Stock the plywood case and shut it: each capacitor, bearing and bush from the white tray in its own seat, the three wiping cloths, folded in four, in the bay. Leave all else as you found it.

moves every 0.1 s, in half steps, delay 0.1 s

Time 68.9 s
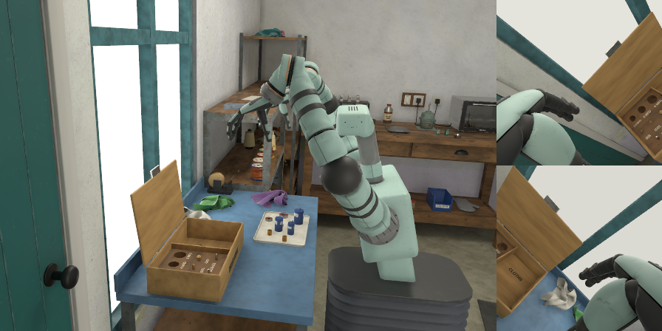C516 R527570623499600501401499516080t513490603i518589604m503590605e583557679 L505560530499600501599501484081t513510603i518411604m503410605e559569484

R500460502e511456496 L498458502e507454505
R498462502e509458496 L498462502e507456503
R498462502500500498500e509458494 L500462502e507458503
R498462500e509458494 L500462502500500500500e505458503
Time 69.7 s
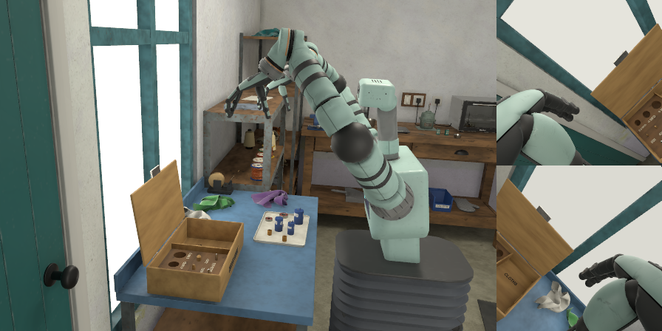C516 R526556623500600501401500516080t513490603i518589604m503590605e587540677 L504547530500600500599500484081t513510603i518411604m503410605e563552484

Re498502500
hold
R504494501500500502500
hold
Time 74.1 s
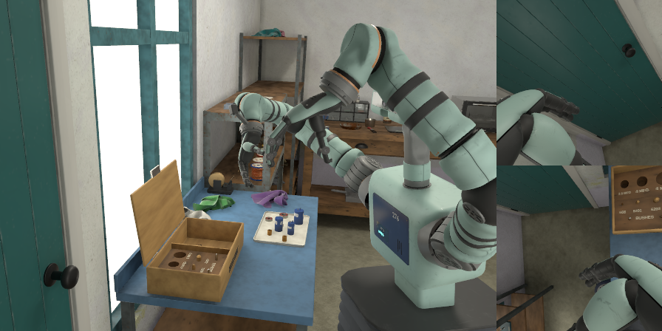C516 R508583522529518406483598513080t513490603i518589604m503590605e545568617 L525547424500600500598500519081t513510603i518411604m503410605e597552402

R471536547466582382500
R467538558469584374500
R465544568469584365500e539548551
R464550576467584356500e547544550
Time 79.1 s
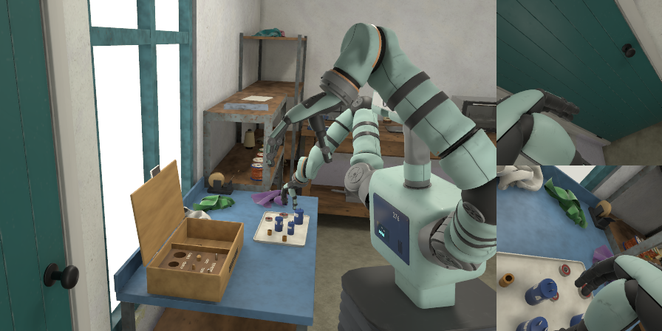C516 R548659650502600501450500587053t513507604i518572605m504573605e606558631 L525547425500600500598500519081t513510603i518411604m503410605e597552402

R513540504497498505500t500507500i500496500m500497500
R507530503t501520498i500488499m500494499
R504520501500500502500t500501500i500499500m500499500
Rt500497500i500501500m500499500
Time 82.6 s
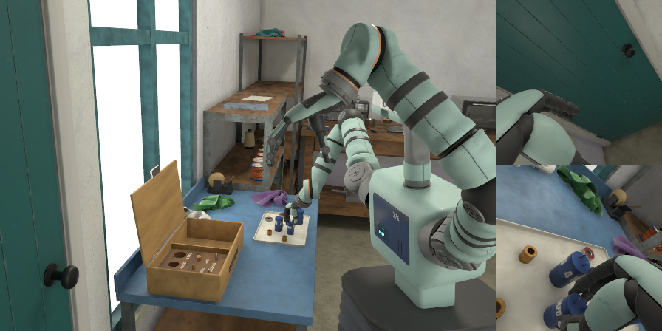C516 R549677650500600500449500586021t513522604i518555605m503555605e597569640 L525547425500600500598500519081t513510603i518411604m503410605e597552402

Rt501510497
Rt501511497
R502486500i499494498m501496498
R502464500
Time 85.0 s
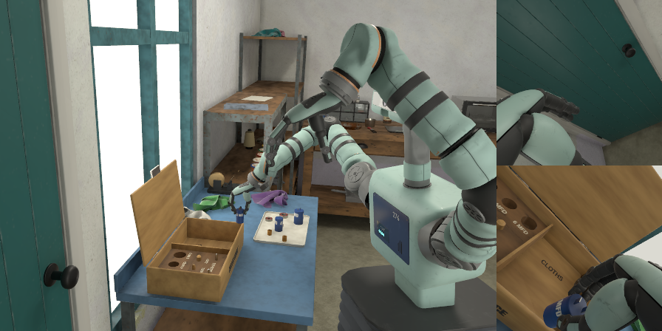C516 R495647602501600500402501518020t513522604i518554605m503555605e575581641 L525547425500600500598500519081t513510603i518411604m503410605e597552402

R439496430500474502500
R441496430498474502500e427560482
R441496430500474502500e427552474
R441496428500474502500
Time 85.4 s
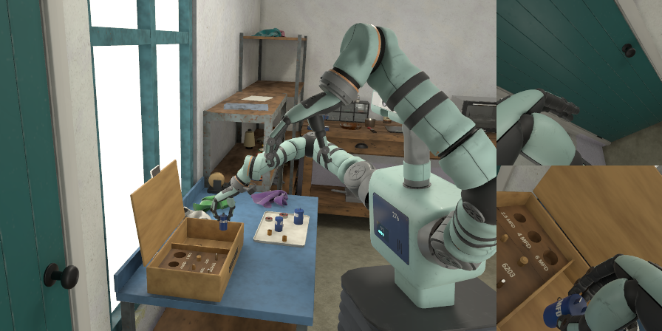C516 R482647587501600501400501498020t513522604i518554605m503555605e560595638 L525547425500600500598500519081t513510603i518411604m503410605e597552402

R439498429498472502500t502515496
R439496430498472502500
R439496430500474502500
R439496430500474502500
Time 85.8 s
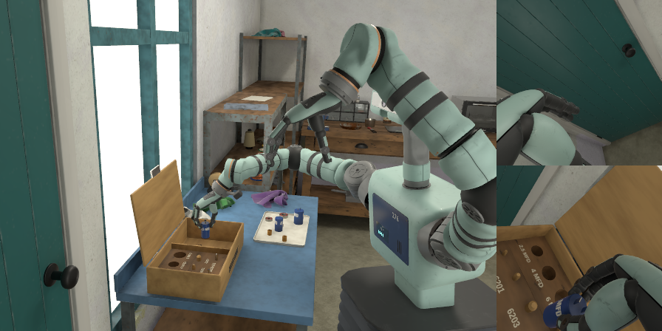C516 R468647571501600501403501477020t513522604i518554605m503555605e544604628 L525547425500600500598500519081t513510603i518411604m503410605e597552402

R440498432498476502500
R436502435498480502500
R435506439500484502500
R434512444500486502500
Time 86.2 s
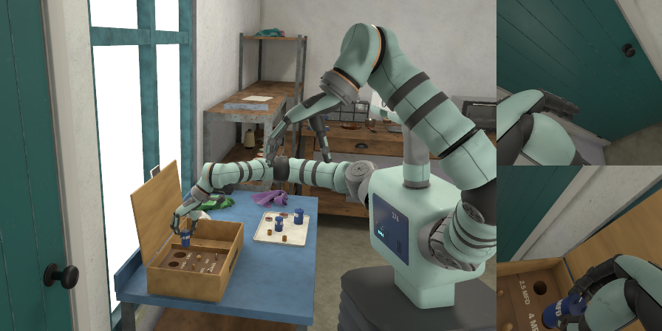C516 R454648556501600501408501461020t514522604i518554605m503555605e532610612 L525547424500600500598500519081t513510603i518411604m503410605e597552402

R444522456500490502500
R464534472500494502500
R481538487
R493534497
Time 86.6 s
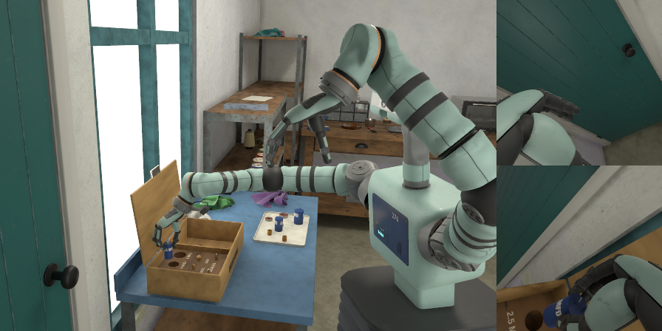C516 R444655549501600501410501456020t514522604i518554605m503555605e526615600 L525547424500600500598500519081t513510603i518411604m503410605e597552402

R500522500t501513496i499493498
Rt501511498i499495499m500496499
R502498502
hold
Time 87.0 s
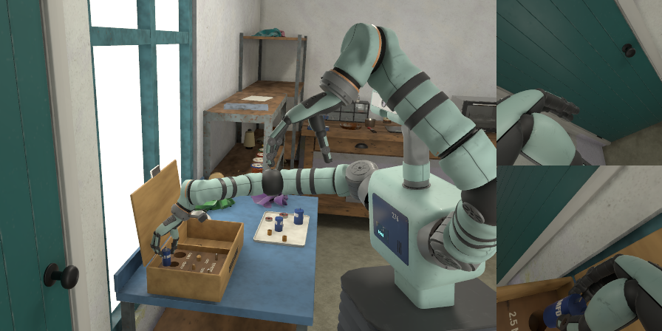C516 R444658548500600501410501456020t514522604i518555605m503555605e526616599 L525547424500600500598500519081t513510603i518411604m503410605e597552402

Rt501510497m501495498
hold
hold
R505496503
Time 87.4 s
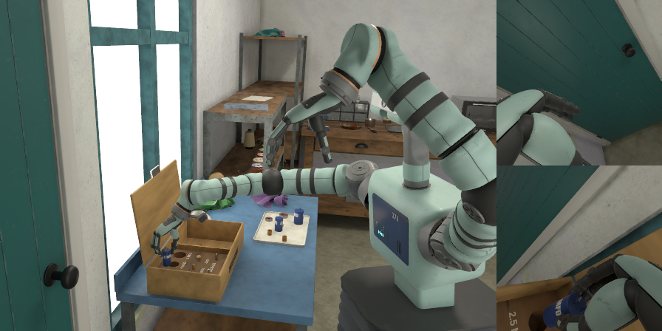C516 R444658548500600501410500456021t514522604i518555605m504555605e527616599 L525547424500600500598500519081t513510603i518411604m503410605e597552402

hold
hold
hold
R502502500
R502510500498500500500
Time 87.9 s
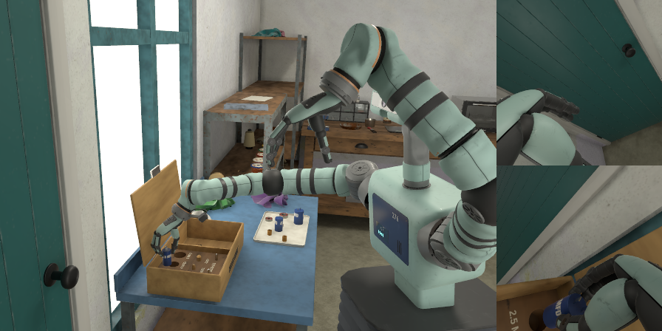C516 R444659549500600501410500456021t514522604i518555605m504555605e527616600 L525547424500600500598500519081t513510603i518411604m503410605e597552402

R504518499
R504522499
R504516499
R504508499
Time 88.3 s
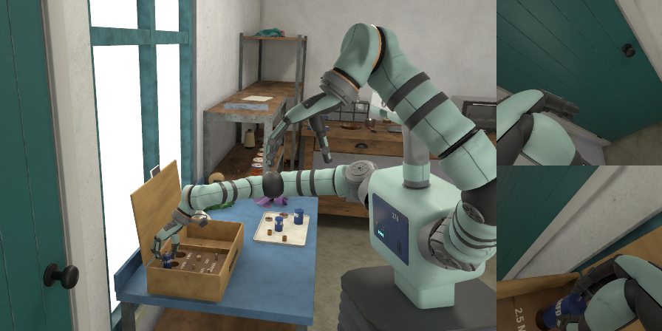C516 R444663549500600500410500456021t514522604i518555605m504555605e527619599 L525547424500600500598500519081t513510603i518411604m503410605e597552402

R504502499
hold
hold
R502500500
R502504500
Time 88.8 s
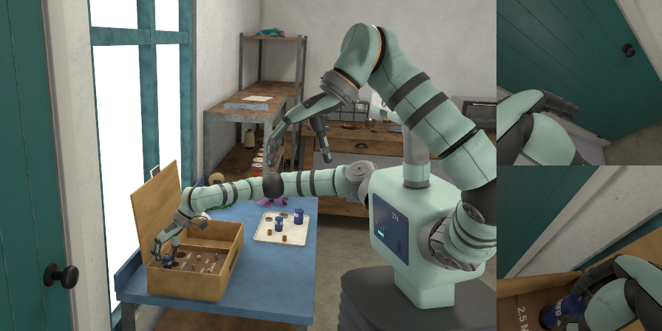C516 R444664548500600500410500456021t514522604i518555605m504555605e527619599 L525547424500600500598500519081t513510603i518411604m503410605e597552402

R502506500t499510497
R502508502
R504508501
R504506501
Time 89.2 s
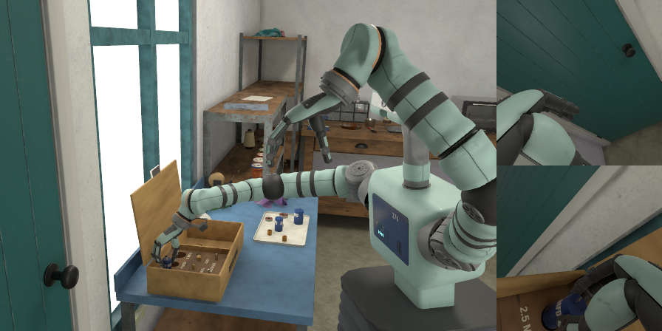C516 R444666548500600500410500456021t513522604i518555605m504555605e527621599 L525547424500600500598500519081t513510603i518411604m503410605e597552402

R502506502
R502508500
R502508500
R502508500
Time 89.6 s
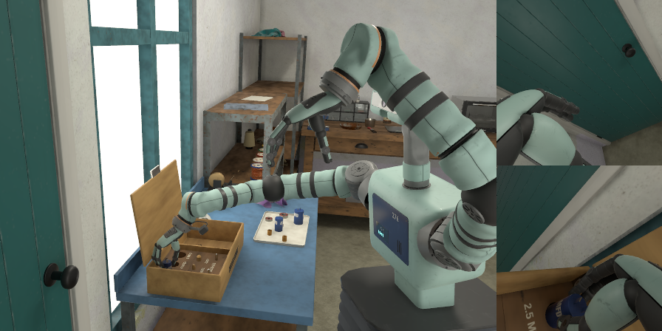C516 R445669548500600500410500456021t513522604i518555605m504555605e527622599 L525547424500600500598500519081t513510603i518411604m503410605e597552402

R504506499
R504506501
R502508502
R502508500
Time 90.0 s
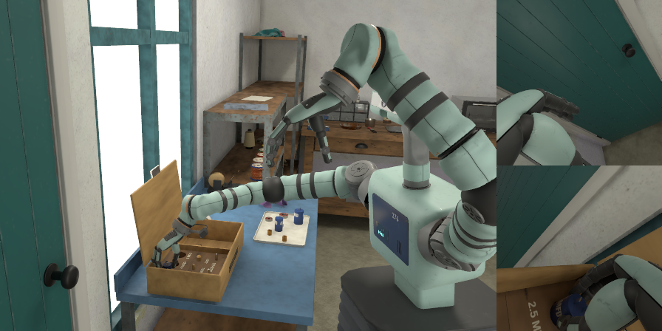C516 R445671548500600500410500456021t513522604i518555605m504555605e528623598 L525547424500600500598500519081t513510603i518411604m503410605e597552402

R504508499t501510498
R502508502
R502504502
R502500500
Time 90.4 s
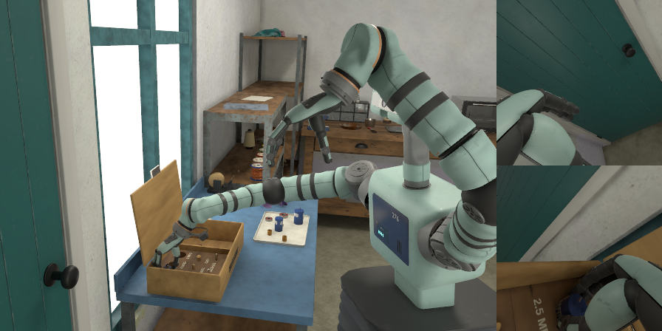C516 R445673548500600500410500456021t513521604i518555605m504554605e528624598 L526547424500600500598500519081t513510603i518411604m503410605e597552402

Rt501513497i499494498m500495498
Rt502515497i499493498
Rt502516496i499492498m500494498
Rt501508498i500496499m500497499
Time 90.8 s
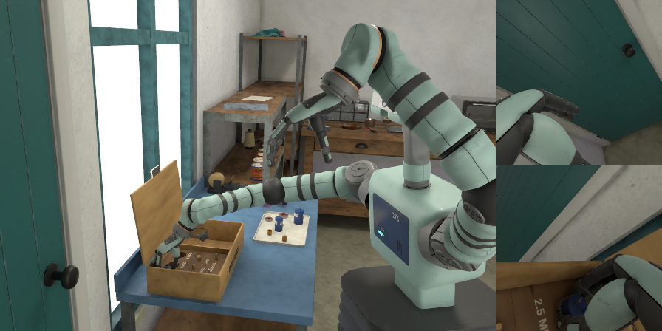C516 R445673548500600500410500456020t513521604i517554605m504554605e528624598 L526547424500600500598500519081t513510603i518411604m503410605e597552402

R502500502t500499500i501500500m501500500
Ri500501500m500501500
Rt500498500i500502500m500502500
Rt500498500i500502500m500503500
Rt500497500i500503500m500503500
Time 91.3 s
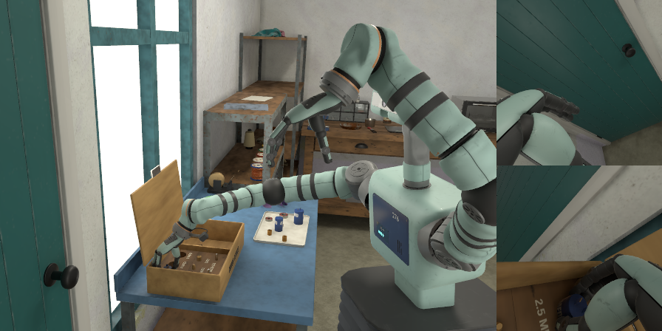C516 R445674548500600500410500456024t513519604i517556605m504556605e528624598 L525547424500600500598500519081t513510603i518411604m503410605e597552402

Rm500504500
Rt500497500
hold
Rm500503500
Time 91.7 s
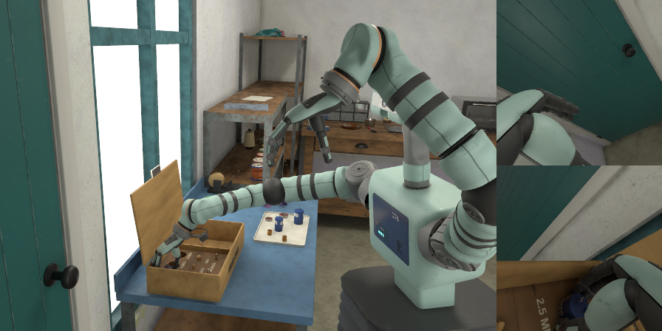C516 R445674548500600500410500456028t513517604i517558605m504558605e528624598 L526547424500600500598500519081t513510603i518411604m503410605e597552402

hold
hold
hold
R502476502
R504452501t500498500i500501500m500503501
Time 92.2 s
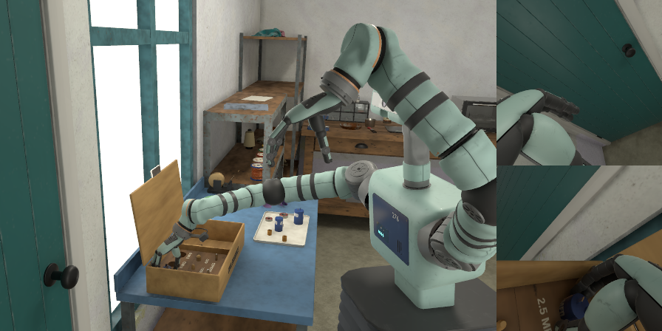C516 R445673548500600500410500456030t513516604i517559605m504560605e528623598 L525547424500600500598500519081t513510603i518411604m503410605e597552402

R516432507t500501500i500502500
R527422515500502500500t499500500i500504500m500502500e507460535
R542432528500506500500t500501500
R553450542500512500500t500499500i500503500m500502500
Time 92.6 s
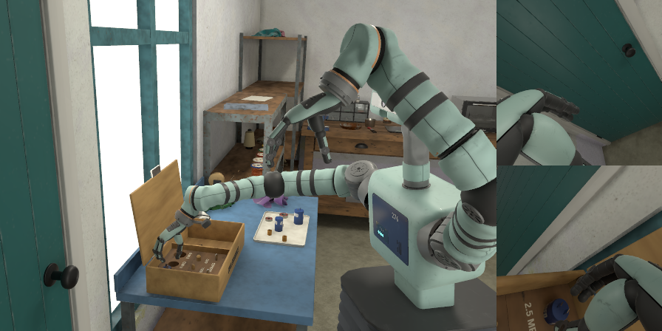C516 R448659550499600500409499458033t513516604i517561605m504562605e530616607 L525547424500600500598500519081t513510603i518411604m503410605e597552402

R558472558500518498500
R562486565500524498500t500498500i500502500m500502500
R563494569500526498500
R565496571500526498500t500498500i500502500m500502500
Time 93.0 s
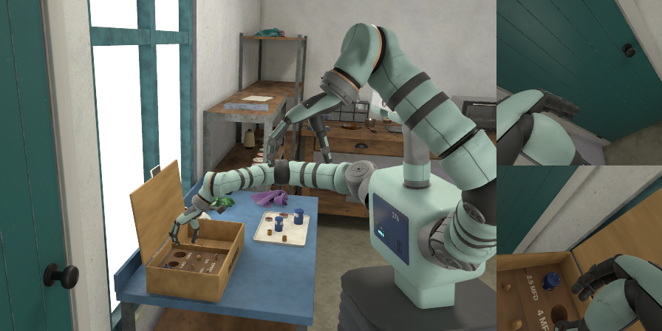C516 R461654563499600500404499472036t513515604i517564605m504564605e540610622 L525547424500600500598500519081t513510603i518411604m503410605e597552402

R565496573500526498500
R565496573500526498500t500498500i500502500
R565496571500526498500
R565496571500528500500t500498500m500502500
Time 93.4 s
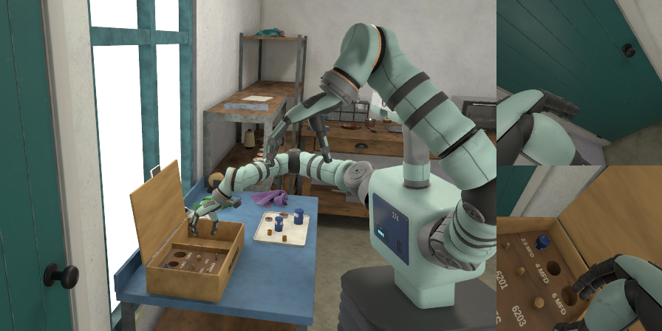C516 R474654579499600500400499491040t513513604i518566605m504566605e553603635 L525547424500600500598500519081t513510603i518411604m503410605e597552402

R565496571500528500500i500501500
R565496571502526498500t500498500i500502500
R563496571502526498500
R565496571500526498500i500502500m500502500
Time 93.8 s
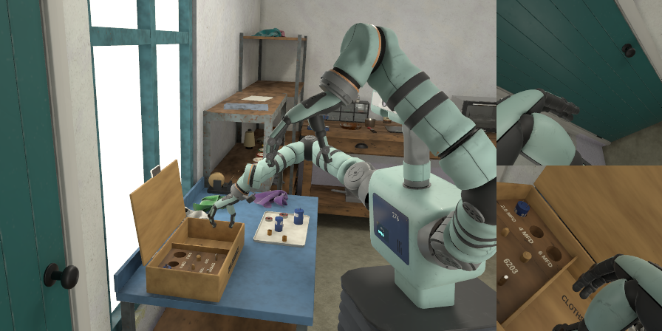C516 R488653594499600500401499511043t512511604i518567605m504567605e568590641 L525547425500600500598500519081t513510603i518411604m503410605e597552402

R565494571500526498500t500499500
R565494571500528498500t500498500i500501500
R563496569500528500500
R563496569502526500500i500501500
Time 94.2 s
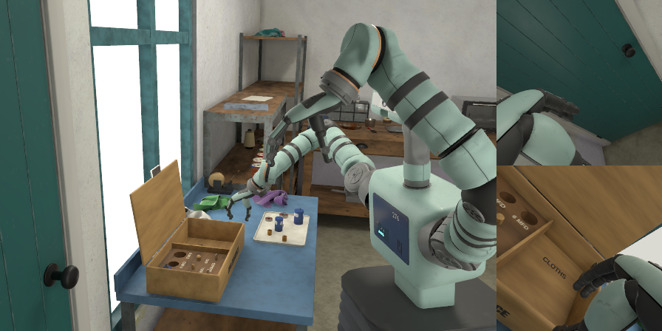C516 R501653610499600499405500531046t512510604i518569605m504569605e582574640 L525547425500600500598500519081t513510603i518411604m503410605e597552402

R559498570502528498500
R556502568500530498500e536464487
R554504567500532500500e532472488
R552504565500532500500
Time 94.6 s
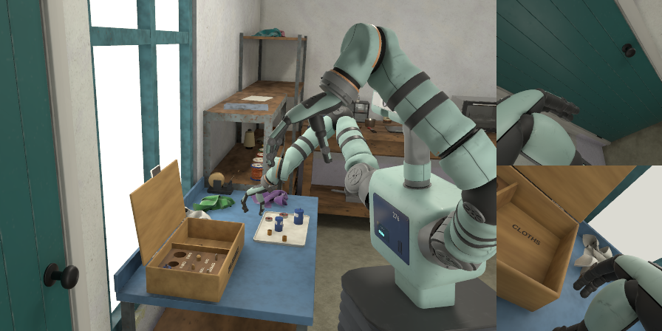C516 R514653625499600500414500551047t512509604i518569605m504569605e591564637 L525547424500600500598500519081t513510603i518411604m503410605e597552402

R550506566502532498500
R550504566502532498500
R552504567502532500500
R552506565500532500500
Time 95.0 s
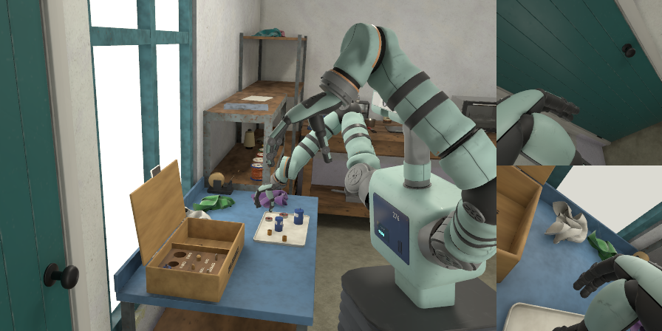C516 R524655640500600500429500570047t512509604i518569605m504569605e595560633 L525547425500600500598500519081t513510603i518411604m503410605e597552402

R551510563500530500500
R547514560502528500500
R538526546502520500500
R529538531500512500500
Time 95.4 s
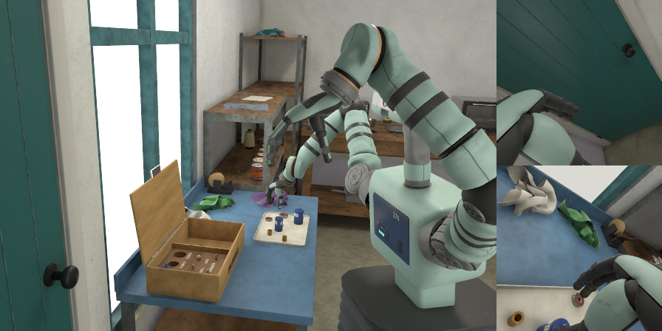C516 R534658654499600500446500584047t512509604i518569605m504569605e596559633 L526547425500600500598500519081t513510603i518411604m503410605e597552402

R520536518
R512528508
R507514503
hold
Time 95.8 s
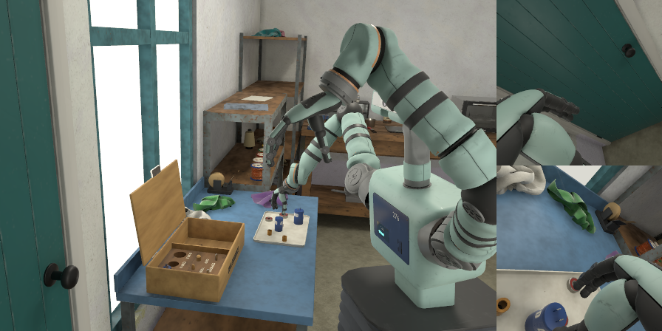C516 R538666658500600500449500586047t512509604i518569605m504569605e595563636 L525547425500600500598500519081t513510603i518411604m503410605e597552402

hold
hold
R502496500
hold
R502504500
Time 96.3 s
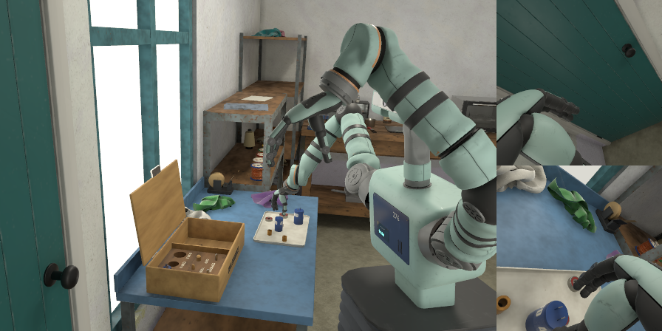C516 R538666658500600500449500586047t512509604i518569605m504569605e595563636 L525547425500600500598500519081t513510603i518411604m503410605e597552402

R502512500
R502518500
R502524500t500501500i500499500
R502526500502500498500
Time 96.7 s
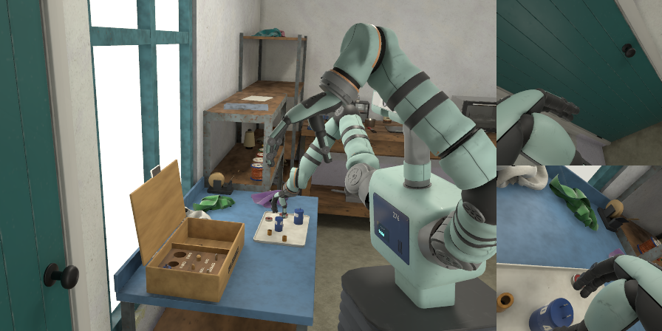C516 R538671658500600500449500586047t512509604i518569605m504569605e593566637 L525547425500600500598500519081t513510603i518411604m503410605e597552402

R502526500
R502518500
R504510499
hold
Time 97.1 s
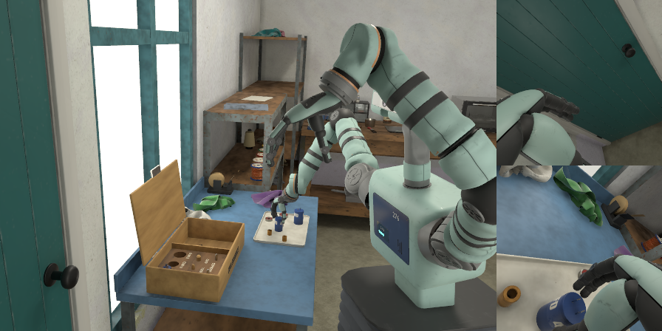C516 R538675658501600500449500586046t512510604i518569605m504569605e590569639 L525547425500600500598500519081t513510603i518411604m503410605e597552402

hold
R502496498
hold
Rt500503500i500497500m500497500
Rt500505500i500495500m500495500
Rt500505500i500495500
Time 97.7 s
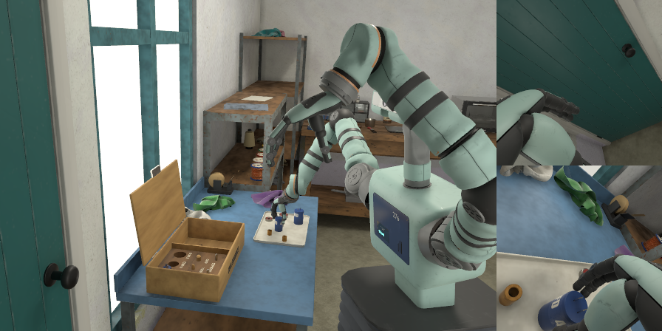C516 R538675658501600500449500586042t512512604i518566605m504567605e590569639 L525547425500600500598500519081t513510603i518411604m503410605e597552402

Rt500504500i500495500m500495500
Rt500504500i500495500m500495500
Rt500504500i500495500m500495500
Rt500504500i500496500m500495500
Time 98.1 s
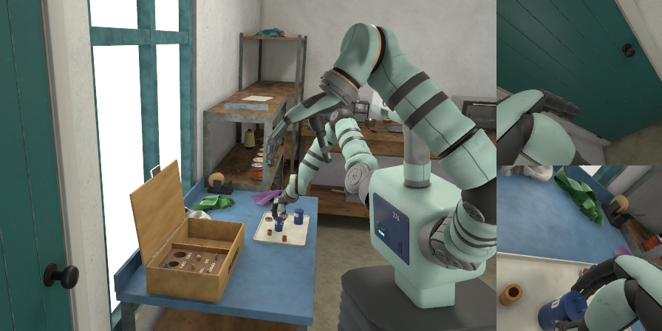C516 R538675658501600500449500586031t513516604i518560605m504561605e590569639 L525547425500600500598500519081t513510603i518411604m503410605e597552402

Rt500504500i500496500m500495500
Rt500499500i500501500m500495500
Rt500504500i500498500m500499500
Rt501510498i500494499m500499499
Rt501516496i500491498m500497498
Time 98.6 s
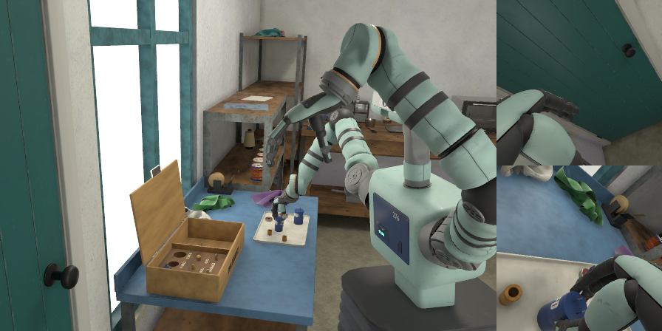C516 R538675658501600500449500586029t513517605i518559605m504558606e590569639 L525547425500600500598500519081t513510603i518411604m503410605e597552402

Rt501512497i500494498m500497498
Rt501512498i500492498m500495499
hold
hold
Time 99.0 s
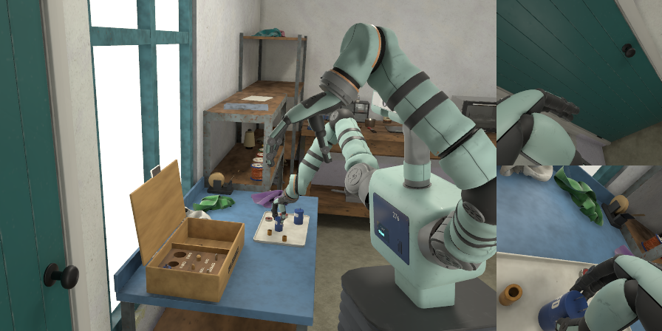C516 R538676658501600500449500586027t513519604i518558605m504558605e590569639 L525547425500600500598500519081t513510603i518411604m503410605e597552402

hold
hold
R502498498
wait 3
R502476500
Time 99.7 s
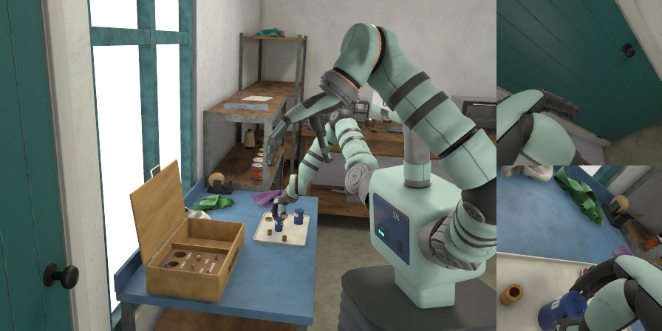C516 R538675658501600500449500586027t513518605i518558605m504558605e590569639 L525547425500600500598500519081t513510603i518411604m503410605e597552402

R500452498500500502500
R495428495
R490414490t501513497i499492498m500495498
R482418481498494500500t501515496i499491498
